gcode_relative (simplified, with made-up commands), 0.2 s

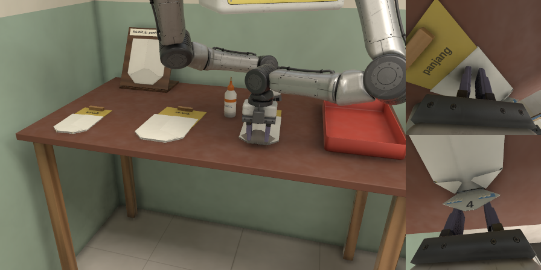R 63 -25 44, 0 0 -100, -46 -89 0, 41. L 255 -146 19, -25 -7 -97, -95 -20 26, 13. Base. Camera -850 379 516, 87 -22 -43, -25 -97 0

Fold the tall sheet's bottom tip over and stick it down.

T1 G91 G1 X18.4 Y-9.5 Z0.9
T2 G91 G1 X0.0 Y0.0 Z0.0 A0.0 B0.0 C0.0 S13.4
